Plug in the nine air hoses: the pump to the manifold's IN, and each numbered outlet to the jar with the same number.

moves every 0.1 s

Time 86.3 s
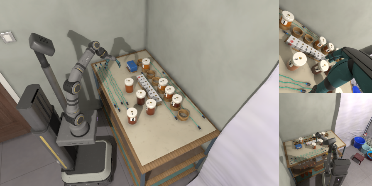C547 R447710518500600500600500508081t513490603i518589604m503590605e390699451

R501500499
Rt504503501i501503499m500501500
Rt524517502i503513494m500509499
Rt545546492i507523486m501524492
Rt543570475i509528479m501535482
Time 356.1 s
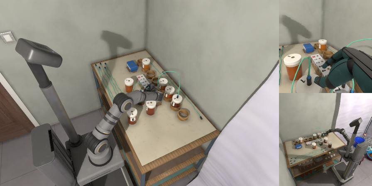C547 R511744490441570540541483590015t513520605i513559606m506536560e476682403

R501465487514500494500
R500469488513499495500
R501475490510500496500
R500484494506499497500
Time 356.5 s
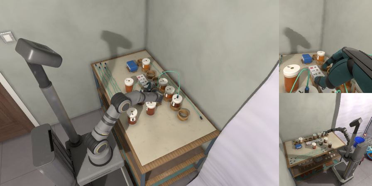C547 R511733486446567551539467586015t513520605i513558606m506537562e474676398

hold
hold
hold
hold
R499492498i500499500
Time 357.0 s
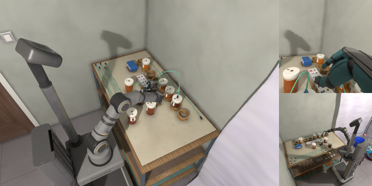C547 R511731486447567552538464585015t513520605i513558606m506537562e473675397

R496483497
R493472496
R492467495
R492468495
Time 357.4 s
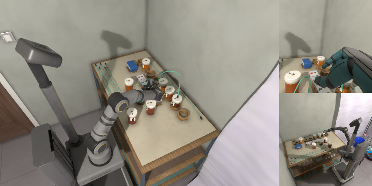C547 R510723485447567552538464585014t513520605i513558606m506537562e470672394

R494473496
R496483497
hold
hold
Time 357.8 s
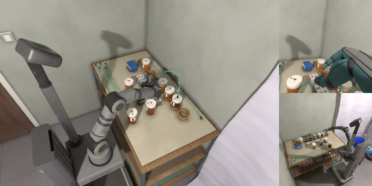C547 R508716484447567552538464585014t513520605i513558606m506537562e467669392

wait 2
R502499500501501500500
R507497501502504499500
R515495503504508497500
R524492505505513495500
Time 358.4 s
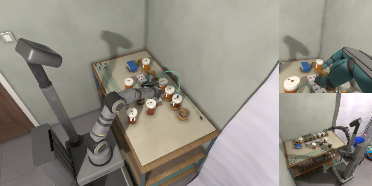C547 R510715485449566555541462583014t513520605i513558606m506537562e467669392

R533490505506518494500
R542489503506523493500
R551489497506528492500
R558491490503533492500e500496491
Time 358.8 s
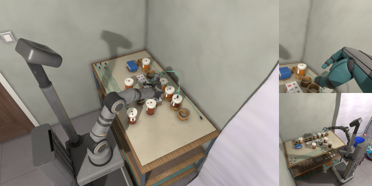C547 R523712487470565570556453568014t513520605i513558606m506537562e467668391

R563496481500537494500e500495490
R564503470495540497500e499495490
R560513458490541502500e498495491
R551525448484541508500e497495490
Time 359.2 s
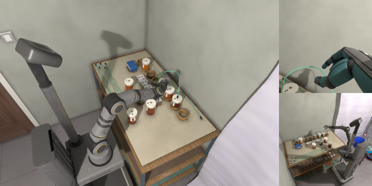C547 R546712478506568573578452539014t513520605i513558606m506537562e467666388

R536537439480539516500
R514549436476534525500e497495491
R490557438475526534500e497496492
R465560449477516541500e500498494
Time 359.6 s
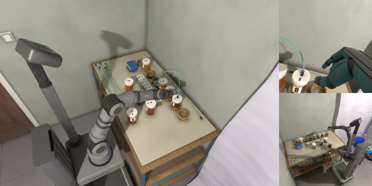C547 R555728457513587548597480510014t513520605i513558606m506537562e466665384

R446557467483506546500e503500497
R437547487491497547500e508504501
R437535506502491545500e512507504
R444524521511488540500e516511507
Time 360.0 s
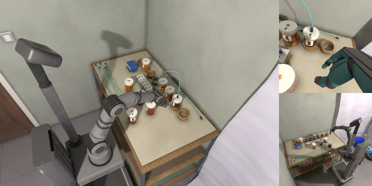C547 R533746449466587535594534508014t513520605i513558606m506537562e468665384

R456514532519488533500e519514509
R469506538525490527500e521517511
R481500540529493521500e521519511
R491495539531496516500e520520511
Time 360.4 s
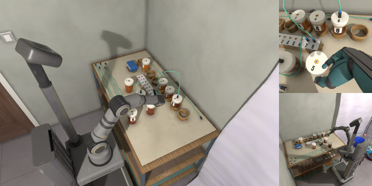C547 R519748461434559547575559531014t513520605i513558606m506537562e474671387

R500491536531498512500e519520511
R507489532531501508500e518520510
R512488528530503505500e516519509
R516488523528505502500e514518508
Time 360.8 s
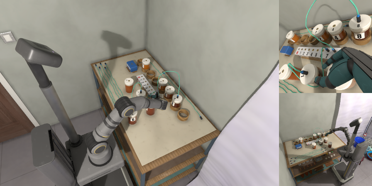C547 R520744474428531563568552552014t513520605i513558606m506537562e480677391

R519488518526507500500e512517507
R521490513522508498500e510515506
R520491510519508498500e509513505
R518492507516508497500e507511504
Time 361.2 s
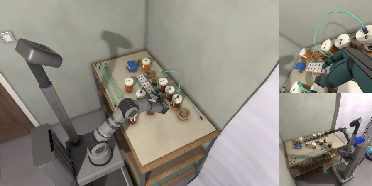C547 R527740480434513574573536559014t513520605i513558606m506537562e484683393

R515494504513507498500e506509503
R512496502510506498500e504507502
R509497501506504499500e503505502
hold
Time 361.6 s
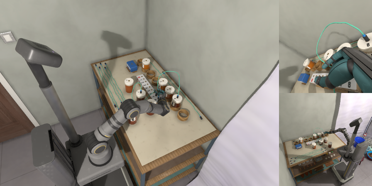C547 R532738481440504580578526557014t513520605i513558606m506537562e486685394

hold
hold
hold
Rt503502500i500505500m500500502
Rt521511498i501521500m499501515
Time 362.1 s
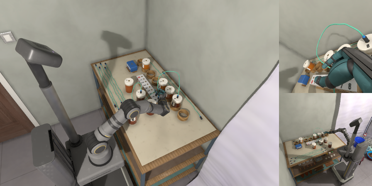C547 R532738481440504580578526557015t515521605i513560606m506537563e486686394

Rt538527489i506545491m497527540
Rt541542475i512555478m498571536
Rt526543471i511544475m500589510
Rt510530477i510522482m502573482
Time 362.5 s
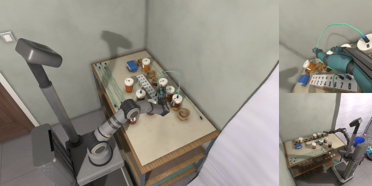C547 R532738481440504580578526557039t560562581i523617586m503610601e486686394

Rt500516488i507510488m502534479
Rt499507495m501512487
Rt499504498
R502493498501501501500
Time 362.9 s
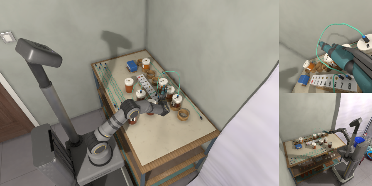C547 R532738481440504580578526557041t559573573i529621580m505631583e486686394

R506482497501503503500
R511468496502506507500
R515455495503508509500
R518447494504509511500
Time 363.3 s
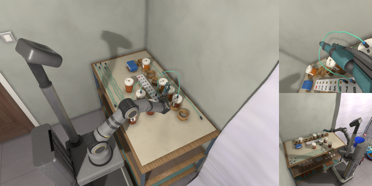C547 R536726480446497584580531552040t558574573i529622580m505632582e484682392

R519443493504510512500
R520443492504510512500
R521444491504511512500
R522445491505511511500
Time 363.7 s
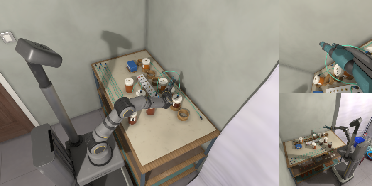C547 R543707478458486590580540544040t558574573i529622579m505632582e479675388

R521447490505511511500i500501499
R519453491504510510500
R516461492503508508500
R511473495502506505500
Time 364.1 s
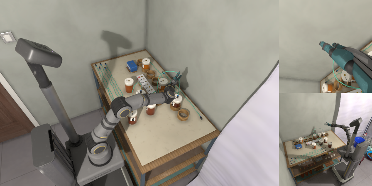C547 R550691475470478593580547537041t558574573i529623578m505632582e476671385

R506485497
R503495498501501501500
R501499499
hold
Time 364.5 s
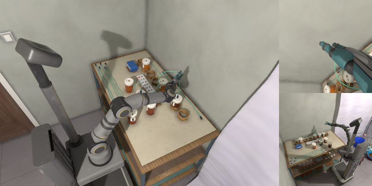C547 R551688475472477593580548536041t558574573i529623578m505632582e475670385

hold
B502496500
B505490500
B508485500
B507488499
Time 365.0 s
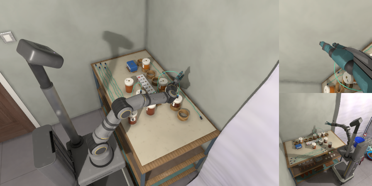C547 R554688473472477593580548536041t558574573i529623578m505632582e478670383

hold
hold
hold
hold
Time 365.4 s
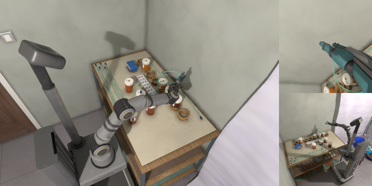C547 R555688472472477593580548536041t558574573i529623578m505632582e479670382

hold
hold
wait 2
R500503499e500504500
R500509499e500509500
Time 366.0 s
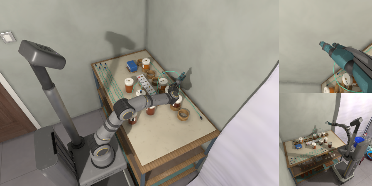C547 R556689471472477593580548536041t558574573i529623578m505632582e479670382

R500516499e500516500
R501522500e500522500
R501528500e501526500
R501531500e501528500
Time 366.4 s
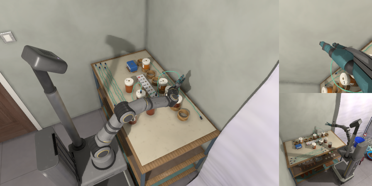C547 R556696472472477593580548536041t558574573i529623578m505632582e480677382

R500531499e501527500
R500529499e500526500
R500525499e500525500
R500524499e500525500
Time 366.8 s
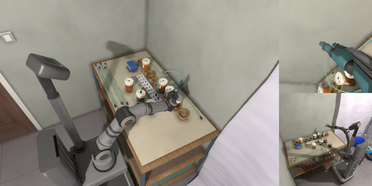C547 R556706471472477593580548536041t558574573i529623578m505632582e480686382

R500523499e500525500
R500524499e500526500
R501525500e500527500
R501526500e500527500
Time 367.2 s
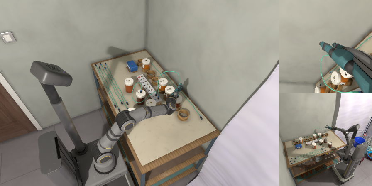C547 R556715471472477593580548536041t558574573i529623578m505632582e480695382

R501527500e500526500
R500525499e500525500
R500525499e500525500
R500524499e499525500
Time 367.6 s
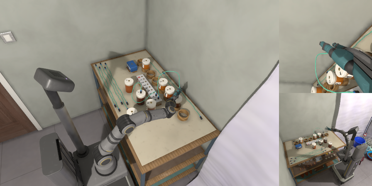C547 R556724471472477593580548536041t558574573i529623578m505632582e480704382

R500524499e500525500
R500524500e500525500
R500524499e500525500
R501523499e500525500
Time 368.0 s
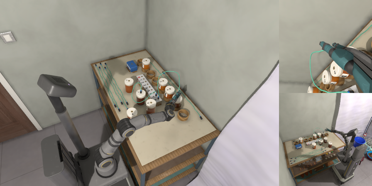C547 R556732471472477593580548536041t558574573i529623578m505632582e480713382

R501519499e499524500
R500513500e499519500
R500507500
hold
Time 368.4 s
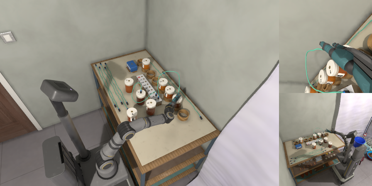C547 R556738471472477593580548536041t558574573i529623578m505632582e479720382

hold
hold
hold
R505500497501503503500
R511500495502506506500
